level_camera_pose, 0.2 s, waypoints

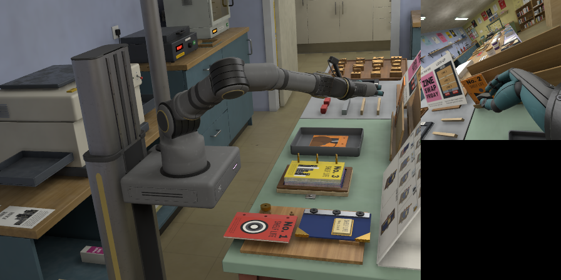R 441 429 1507, 39 30 87, 88 13 -45, 18, tips 13 24 104, 18 55 105, 3 55 105. Base. Camera 588, -3 34 94, 99 10 0
R610607627539530587588513455018t500500500i500500500m500500500 B500500500

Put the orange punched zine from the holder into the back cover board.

R624611623543514589588515455020t500498500i500501500m500501500
